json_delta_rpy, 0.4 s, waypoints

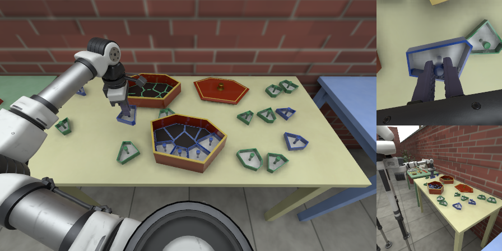R 698 229 140, 0 0 -100, -99 -15 0, 14. Base. Head 0 50. Camera 247 0 588, 65 0 -76, 0 -100 0

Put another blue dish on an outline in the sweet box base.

{"arm": {"position": {"x": -33.8, "y": -128.6, "z": -9.2}, "rotation": {"roll": -0.4, "pitch": 0.0, "yaw": 27.9}, "grip": 0.00}}
